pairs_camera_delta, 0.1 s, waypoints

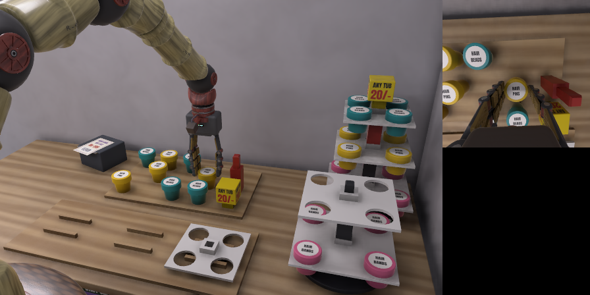R -42 63 1135, 4 90 44, 95 10 -30, 56. Base. Camera 618, -4 -90 -43

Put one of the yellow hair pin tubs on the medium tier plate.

position x=+0 y=+0 z=+1 rotation rx=-0.2 ry=-0.1 rz=+0.0 grip=-4 | base forward=+0 left=+1 turn_left=+0.0
